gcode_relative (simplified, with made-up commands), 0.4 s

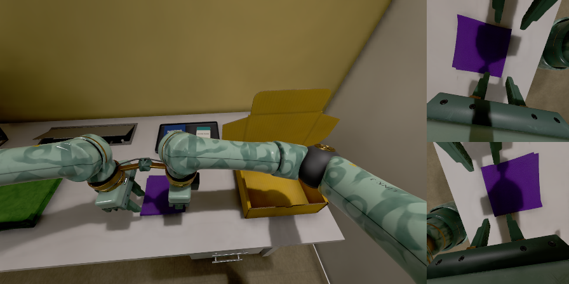R 389 71 82, 0 17 -99, 100 -1 0, 36. L 390 186 84, -1 -17 -99, -100 1 1, 36. Base. Head -5 48. Camera 175 -7 549, 67 -6 -74, -9 -100 0

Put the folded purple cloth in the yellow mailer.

T1 G91 G1 X-4.4 Y2.8 Z-47.3
T2 G91 G1 X-5.9 Y2.2 Z-47.2
